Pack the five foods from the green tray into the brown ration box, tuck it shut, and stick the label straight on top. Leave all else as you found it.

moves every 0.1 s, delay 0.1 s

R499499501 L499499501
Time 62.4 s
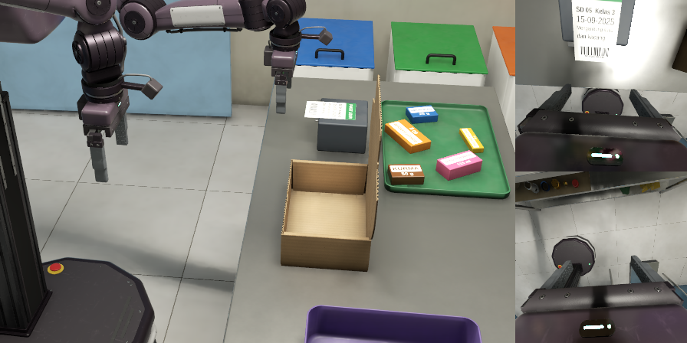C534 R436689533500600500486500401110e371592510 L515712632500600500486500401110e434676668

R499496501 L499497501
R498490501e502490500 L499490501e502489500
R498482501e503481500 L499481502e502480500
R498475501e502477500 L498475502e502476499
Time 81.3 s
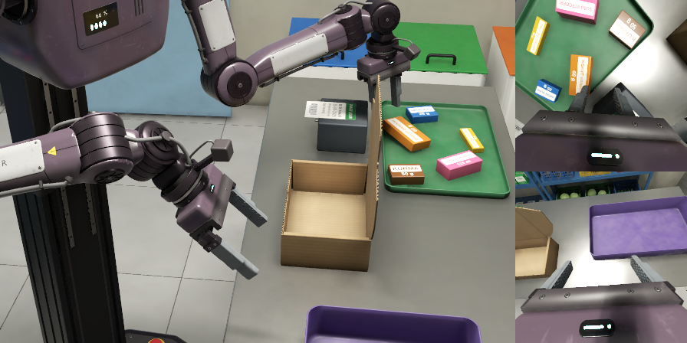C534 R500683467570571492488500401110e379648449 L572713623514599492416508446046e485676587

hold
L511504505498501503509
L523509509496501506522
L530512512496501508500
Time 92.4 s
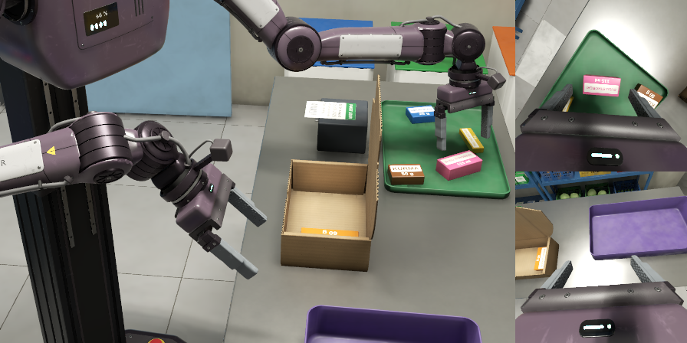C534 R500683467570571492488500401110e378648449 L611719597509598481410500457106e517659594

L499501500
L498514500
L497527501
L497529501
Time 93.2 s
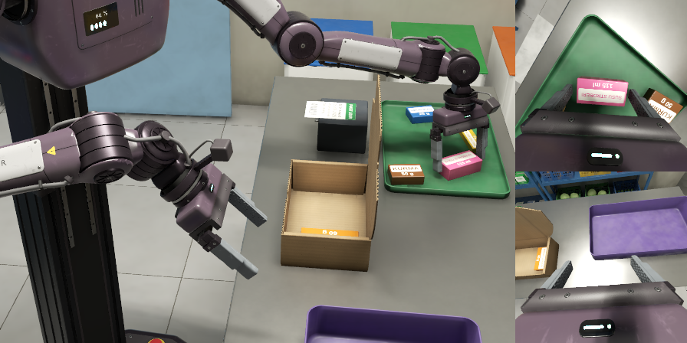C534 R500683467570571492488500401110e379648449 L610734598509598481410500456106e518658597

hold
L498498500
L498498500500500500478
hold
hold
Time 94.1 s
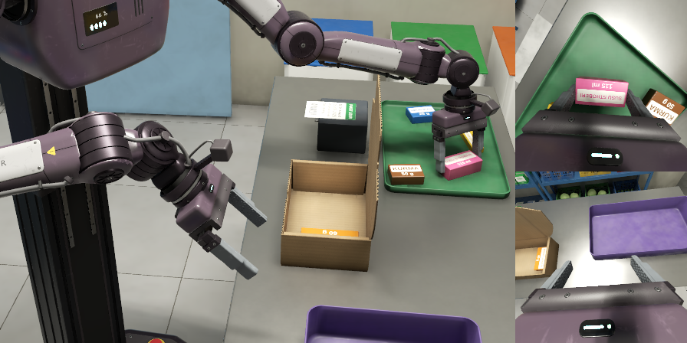C534 R500683467570571492488500401110e379648449 L610734598509598481410500456087e518658597

L498498500500500500500
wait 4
L498498499
L497497499
hold
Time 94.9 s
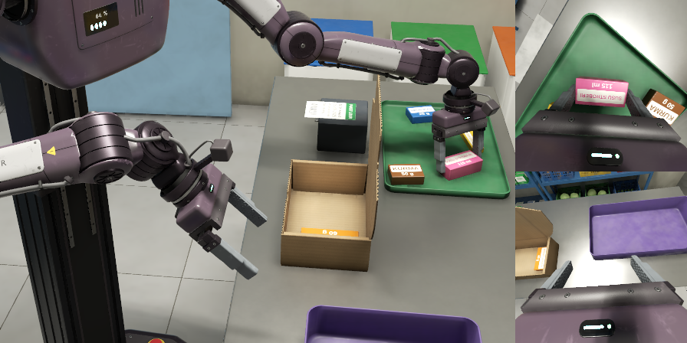C534 R500683467570571492488500401110e379648449 L610734597509598481410500456087e518658597

hold
hold
L499483500500500500490
L497467500
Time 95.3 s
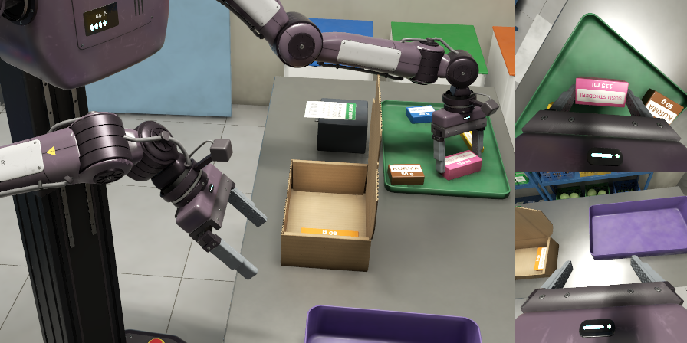C534 R500683467570571492488500401110e379648449 L610731597509598481410500456087e517659596

L488463503501496499500
L477468507502491499500
L462477513504485499500
L450486518505481499500
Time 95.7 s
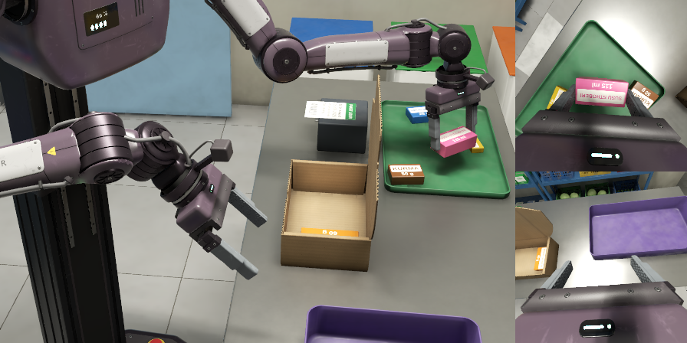C534 R500683467570571492488500401110e379648449 L603718600513598485415503448087e510665592

L443492520506478499500
L440493522506476498500
L440493521506476498500
L441493520506477499500
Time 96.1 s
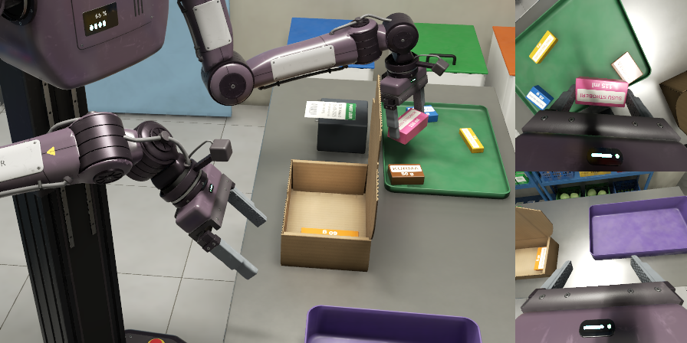C534 R500683467570571492488500401110e379648449 L575714610519598501441512420087e478677591

L446494511504479499500e445502520
L452495501503481499500e450498522
L461496487501483499500e460495521
L468497474499486499500
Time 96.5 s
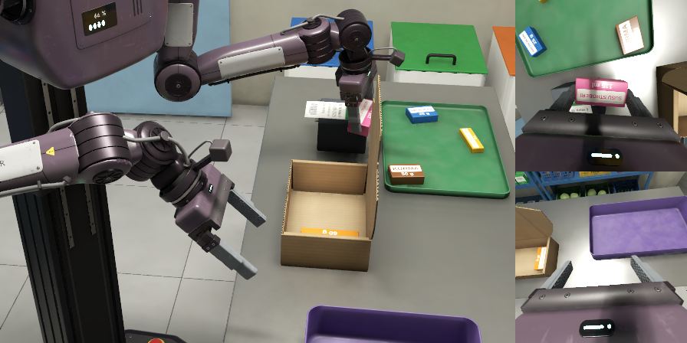C534 R500683467570571492488500401110e379648449 L556712611519598511464517408087e459678597

L477498459497490499500
L485499448495493499500
L489500441494494500500
L491500438493495500500
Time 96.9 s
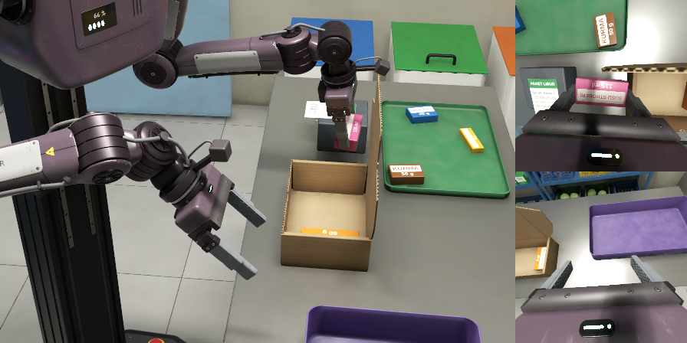C534 R500683466570571492488500401110e379648449 L547711591519598509479513403087e450675606

L491499437492495499500
L491499437493495499500
L492499446494496499500
L494499458495497499500
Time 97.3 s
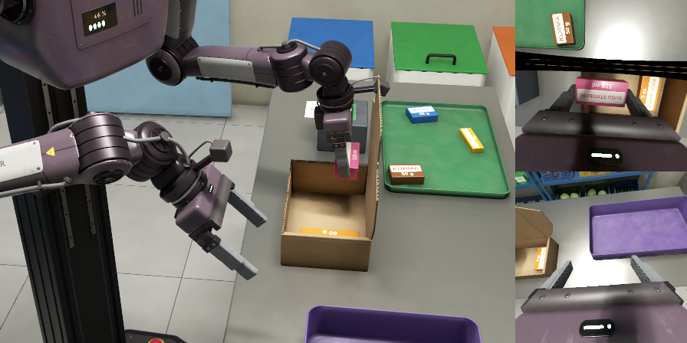C534 R500683466570571492488500401110e379648449 L544711564520598501487504401087e457675610

L497500476
L499500493
L500499500499500500500
hold
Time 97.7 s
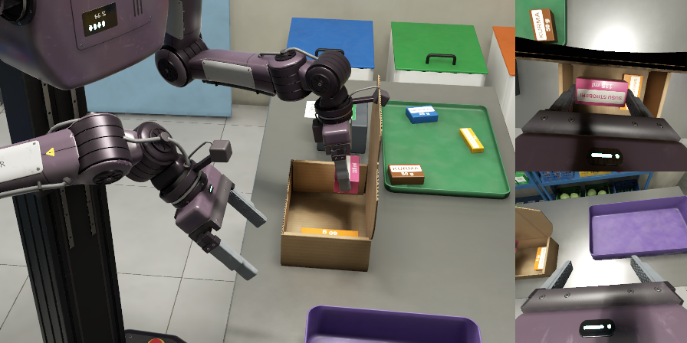C534 R500683466570571492488500401110e379648449 L543711555521598498489500401087e461676610

L499501501
L500518501
L500537500
L500545500
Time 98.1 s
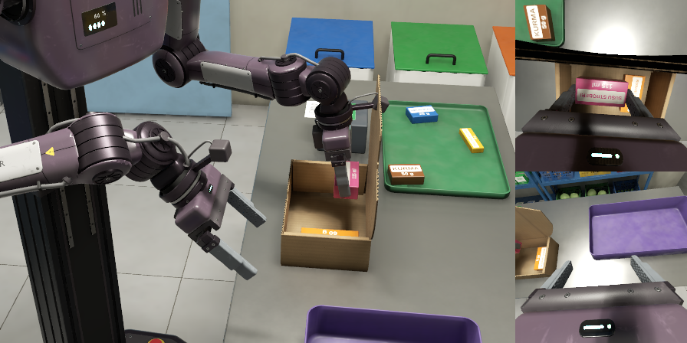C534 R500683466570571492488500401110e379648449 L543717555521598498489500401087e460676609

L499543500
L499530501
L499516501500500500510
hold
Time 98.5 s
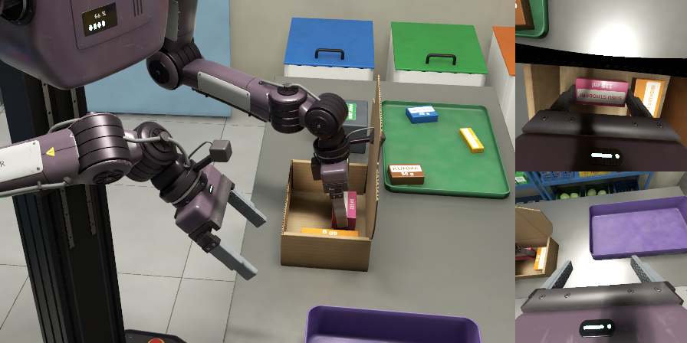C534 R500683466570571492488500401110e379648449 L543733555520598498489500401087e457676607

L499500501
hold
hold
L500500501
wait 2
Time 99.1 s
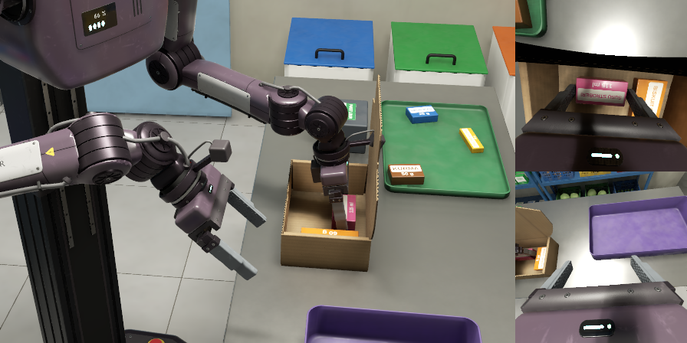C534 R500683466570571492488500401110e379648449 L543734555520598498489500401097e457676607

hold
hold
hold
L500500501
L500501502
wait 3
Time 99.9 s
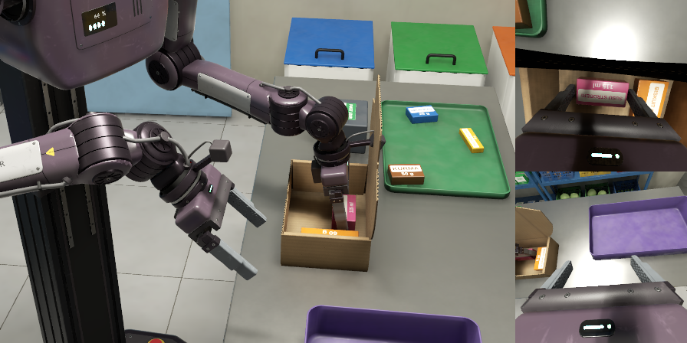C534 R500683466570571492488500401110e379648449 L543734555520598498489500401097e457676606

L499488500
L499475501
L500464505501502499500
L501459511502504498497
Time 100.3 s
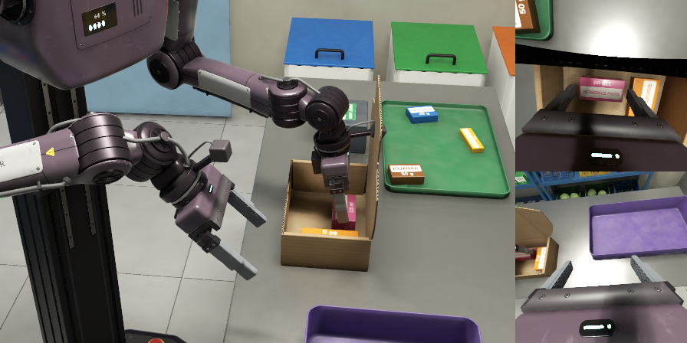C534 R500683466570571492488500401110e379648449 L543724556521598498488501401097e458676609

L501462524506509496500
L501468538510515495500
L502472547512519493500
L504474552514521492500
